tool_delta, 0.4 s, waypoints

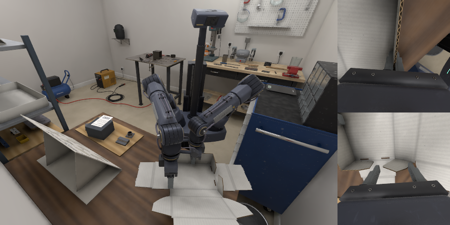R 13 558 387, 0 100 -2, 2 -2 -100, 73. L 130 623 521, -1 100 0, 3 0 100, 3. Base. Camera 640, 1 53 85, 100 -1 0

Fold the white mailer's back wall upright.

R501461497503500500487 L499499514499499500498 B500500500
